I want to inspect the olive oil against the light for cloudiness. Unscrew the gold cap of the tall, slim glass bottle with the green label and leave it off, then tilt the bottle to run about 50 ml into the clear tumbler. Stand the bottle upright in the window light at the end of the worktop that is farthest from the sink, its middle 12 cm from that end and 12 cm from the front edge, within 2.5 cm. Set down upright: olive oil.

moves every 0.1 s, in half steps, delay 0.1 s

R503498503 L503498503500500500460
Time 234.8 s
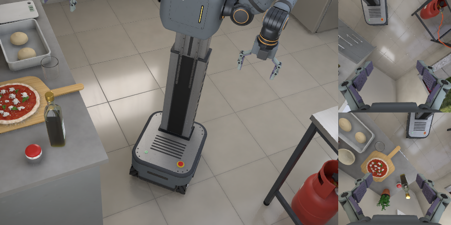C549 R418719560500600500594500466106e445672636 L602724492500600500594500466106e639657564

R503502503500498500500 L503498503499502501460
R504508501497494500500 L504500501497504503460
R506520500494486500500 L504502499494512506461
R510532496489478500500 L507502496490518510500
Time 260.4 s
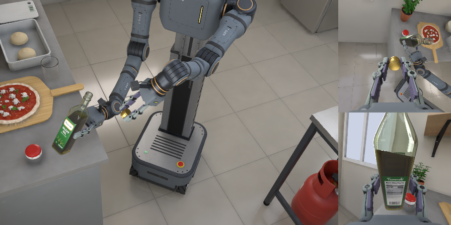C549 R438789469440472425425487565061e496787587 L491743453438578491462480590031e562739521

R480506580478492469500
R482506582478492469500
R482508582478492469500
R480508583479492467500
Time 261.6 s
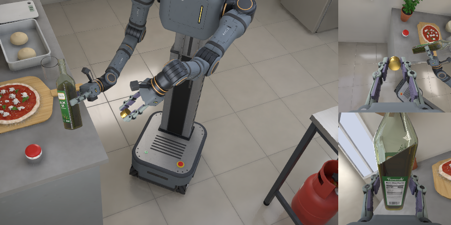C549 R428797509438483423429554546061e491793627 L491743453438578491462480590031e562739521

R489506580482492464500
R492506581482492464500
R493506579482492464500
R495506578484492466500
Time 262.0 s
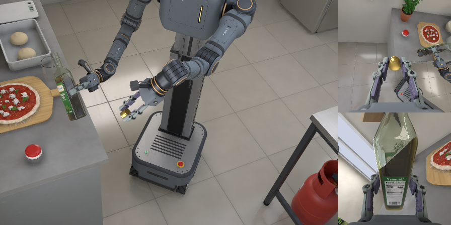C549 R426798523439488422440572536061e485788642 L491743453438578491462480590031e562739521

R496506576485490464500
R498508575486492463500
R498512575488492462500
R498514575489494463500
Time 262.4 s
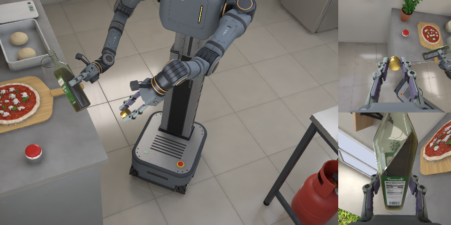C549 R425800535442495419456586526061e475778656 L491743453438578491462480590031e562739520

R498516572492496466500
R498518566493498470500
R498514552496500479500
R497510537497500486500
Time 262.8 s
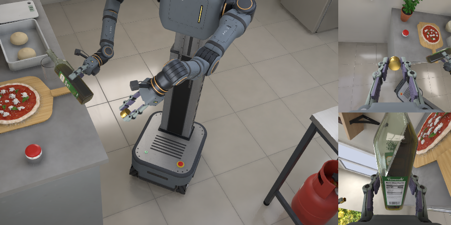C549 R425804546444503417473594521061e464765665 L491743453438578491462480590031e562739520

R498502521
R498498510499502496500
L506496503
hold
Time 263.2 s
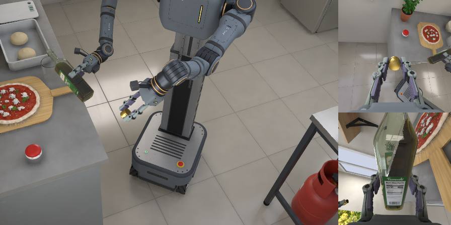C549 R424805550444505417478595521061e460759666 L491743453438578491462480590031e562739520

hold
hold
hold
hold
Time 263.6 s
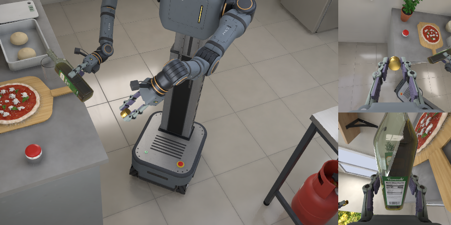C549 R424805550444505417478595520061e460759666 L491743453438578491462480590031e562739520

R503498500 L504498501
hold
hold
hold
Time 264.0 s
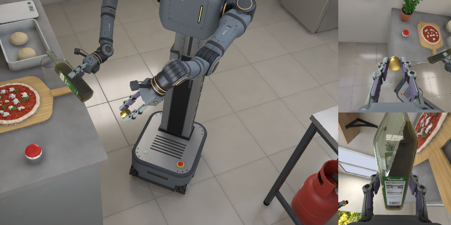C549 R424806549444505417478595520061e460760666 L491743453438578491462480590031e562739520

R506494503494498494500
R506494503490498490500
R506494503486500486500
R506494503483500483500
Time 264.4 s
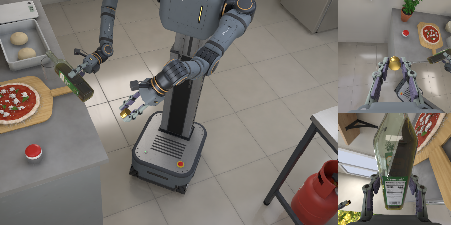C549 R424806549445505417482597517061e460760666 L491743453438578491462480590031e562739520

R507492502483500483500
R506494503483500483500
R504494501486500486500
R503494503489500489500
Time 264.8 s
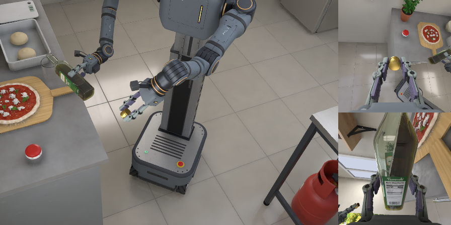C549 R425805549445502417492599508061e461761666 L491743453438578491462480590031e562739520

hold
R504494501
hold
hold
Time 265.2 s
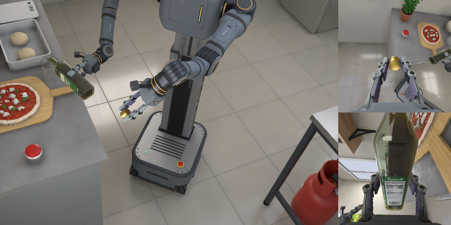C549 R425805550445502416496600505061e462761666 L491743453438578491462480590031e562739520

hold
hold
hold
hold
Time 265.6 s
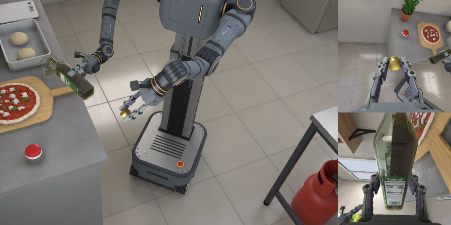C549 R425805549445502416496600505061e462761666 L491743453438578491462480590031e562739520

hold
hold
hold
hold
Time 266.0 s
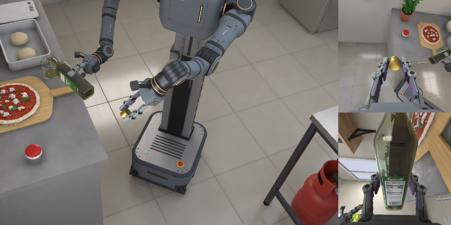C549 R425805549445502416496600505061e462761666 L491743453438578491462480590031e562739520

hold
hold
hold
hold
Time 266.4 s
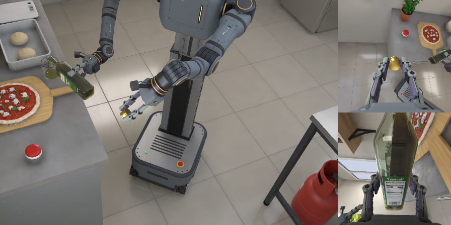C549 R425805549445502416496600505061e462761666 L491743453438578491462480590031e562739520

hold
hold
hold
hold
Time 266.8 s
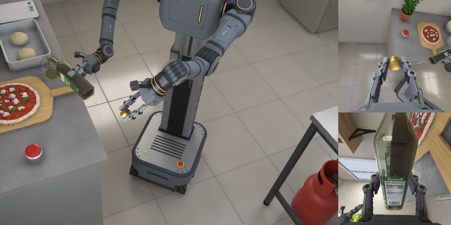C549 R425805549445502416496600505061e462761666 L491743453438578491462480590031e562739520

hold
hold
hold
hold
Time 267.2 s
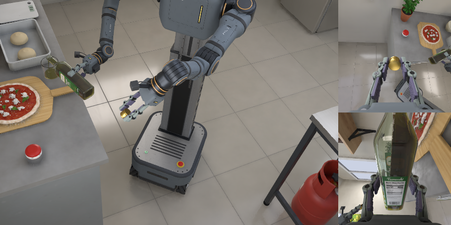C549 R425805549445502416496600505061e462761666 L491743453438578491462480590031e562739520

hold
hold
hold
hold
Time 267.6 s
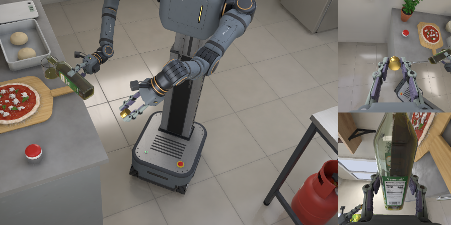C549 R425805549445502416496600505061e462761666 L491743453438578491462480590031e562739520

hold
hold
hold
hold
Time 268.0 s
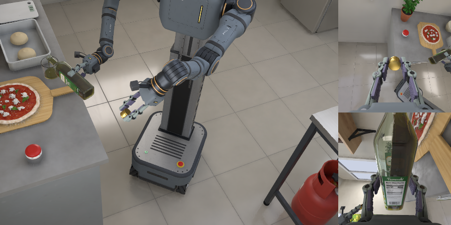C549 R425805549445502416496600505061e462761666 L491743453438578491462480590031e562739520

hold
hold
R503492503500500503500
R500490506504500507500
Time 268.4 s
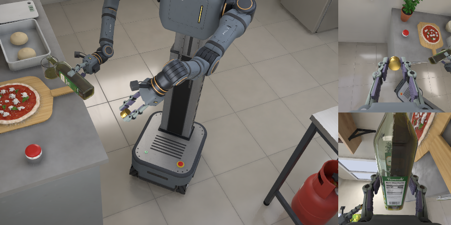C549 R425805549445502416496600505061e462761666 L491743453438578491462480590031e562739520

R497488506510502513500
R494484508517502520500
R491480511524502527500
R490476513528500532500
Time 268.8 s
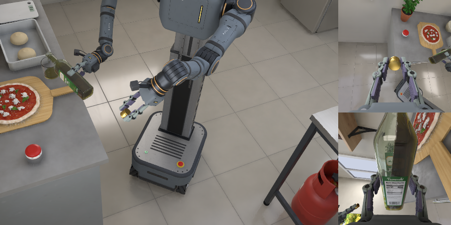C549 R424804550444503417488599512061e459759666 L491743453438578491462480590031e562739520

R493474507531500534500
R494474497529500533500
R497472480526500533500
R500474466524500530500
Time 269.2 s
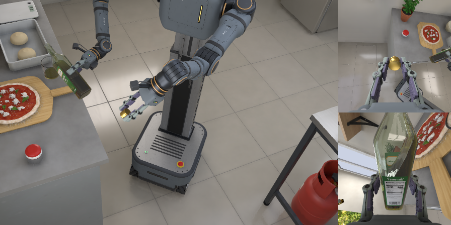C549 R422801551443507418470591529061e449749663 L491743453438578491462480590031e562739520

R502474453519500529500
R504476446518500527500
R506476444518500524500
R506478444518500524500
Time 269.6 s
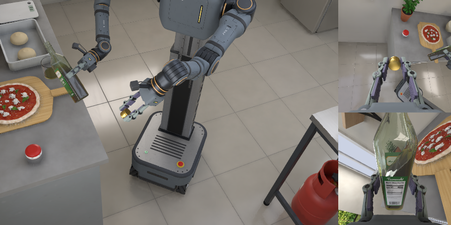C549 R421798543441508419456580540061e451754662 L491743453438578491462480590031e562739520

R506478444517498523500
R508478442515498521500
R509476441514498523500
R511476439512498521500
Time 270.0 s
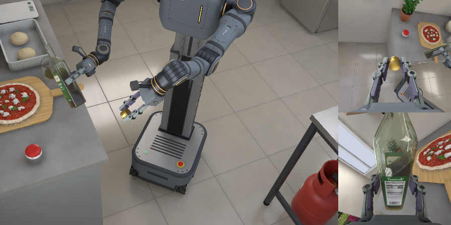C549 R421795533440509420446569548061e459767658 L491743453438578491462480590031e562739520

R512474438512498521500
R514472434512498521500
R515470429511498523500
R518468427510496524500
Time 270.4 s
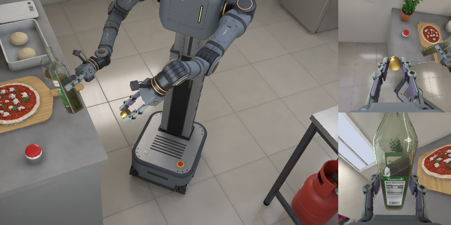C549 R422792523439508421437557554061e468779650 L491743453438578491462481590031e562739520

R519468422510496524500
R521470418512496524500
R522474414515496524500
R525482411517496526500
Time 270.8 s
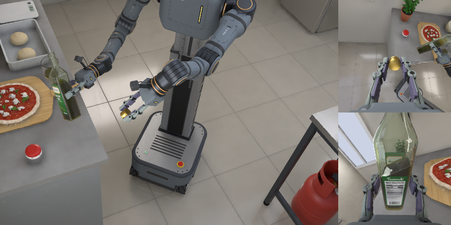C549 R424789510439505421430543557061e478788636 L491743453438578490462481590031e562739520

R527494407522496526500
R530506404526494527500
R532522401532492524500
R534536406534492523500
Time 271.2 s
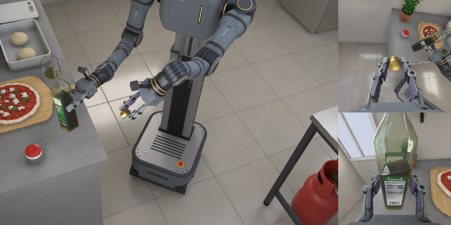C549 R428789494439507421424523560061e488793619 L491743453438578490462481590031e562739521

R531546420532492519500
R528548437527492516500
R520544461518492510500
R514536478510494504500
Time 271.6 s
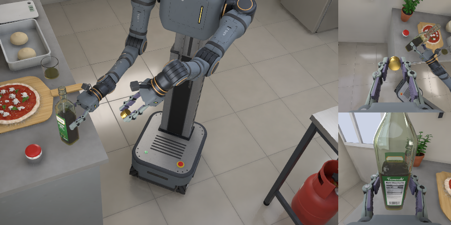C549 R432797481441515421420503560061e493792604 L491744453438578491462480590031e562739521

R509530492
R507522499
R507516502
R504508501
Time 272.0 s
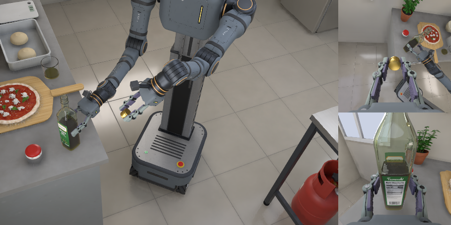C549 R433803479442517420419501559061e493792601 L491743453438578491462480590031e562739521

hold
R503496503
hold
R504494504501500501500
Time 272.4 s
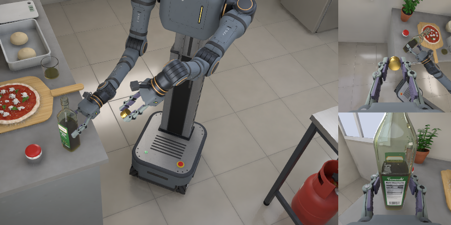C549 R433805479442517420419501559061e493792601 L491743453438578491462480590031e562739521

hold
hold
hold
hold
